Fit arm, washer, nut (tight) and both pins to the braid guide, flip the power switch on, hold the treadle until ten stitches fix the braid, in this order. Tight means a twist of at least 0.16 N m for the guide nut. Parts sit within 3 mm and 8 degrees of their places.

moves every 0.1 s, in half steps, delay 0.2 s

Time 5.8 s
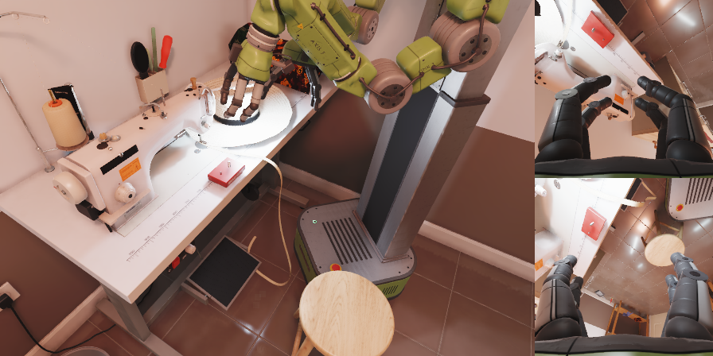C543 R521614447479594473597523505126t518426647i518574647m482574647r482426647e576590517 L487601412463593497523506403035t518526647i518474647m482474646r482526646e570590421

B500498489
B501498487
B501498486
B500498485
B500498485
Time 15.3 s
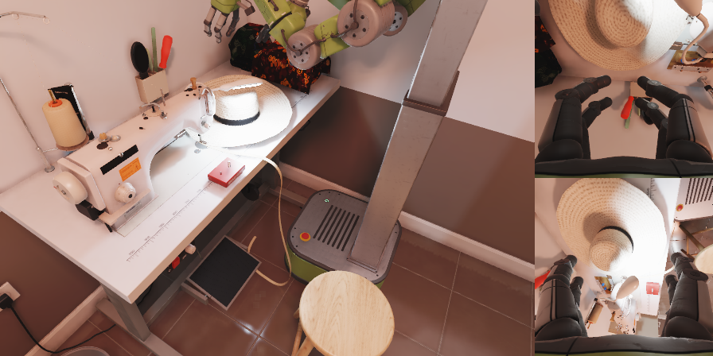C543 R516614528466594496572523435126t518426647i518574647m482574647r482426647e605590539 L468601528471593523448505415035t518526647i518474647m482474647r482526646e534590473

B516508426
B515508430
B513507437
B511506446
B509505456
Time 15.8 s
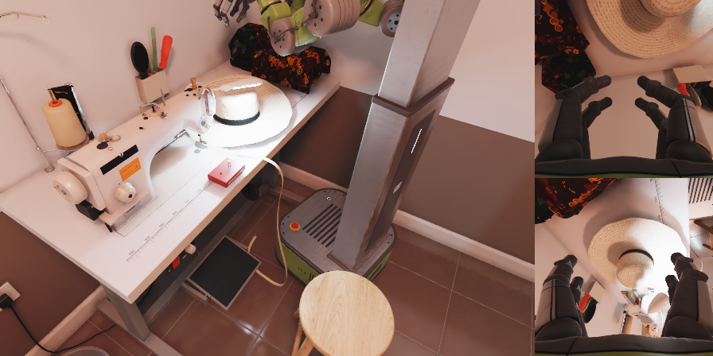C543 R521614551466594505552523418126t518426647i518574647m482574647r482426647e610590537 L475601563479593530427505432035t518526647i518474647m482474647r482526646e524590493

B507504468
B504502482
hold
hold
hold
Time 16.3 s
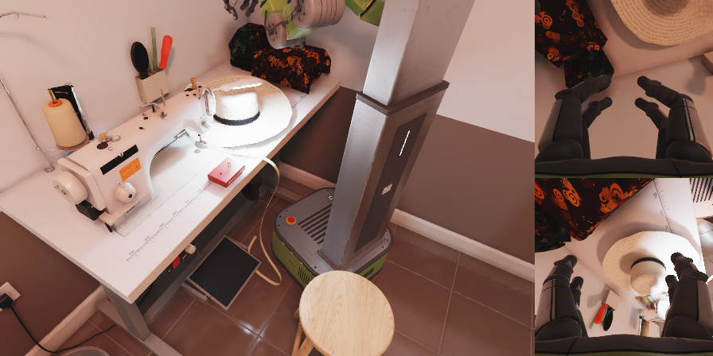C543 R526614560467594509541523412126t518426647i518574647m482574647r482426647e612590535 L481601579483593533419505442035t518526647i518474647m482474647r482526646e520590504

hold
hold
hold
L488500484500494500500
L473502465501486498500
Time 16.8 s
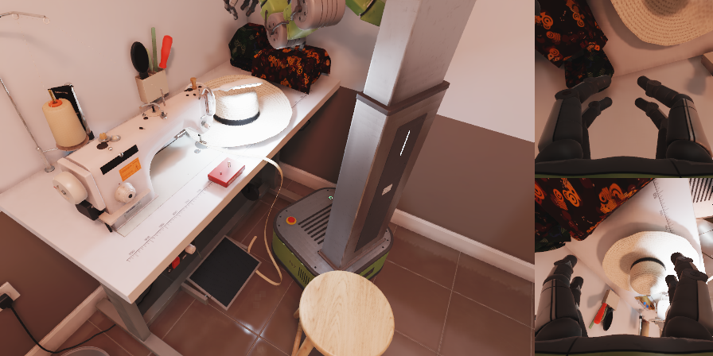C543 R526614560467594509541523412126t518426647i518574647m482574647r482426647e612590535 L481601578483593533419505442035t518526647i518474647m482474647r482526646e520590504

L459504443501478496500
L446504429501470496500
Re500502500 L441506421499466496500e496498465
L437508420499466496500e495498469
L435508419499466496500e492502472
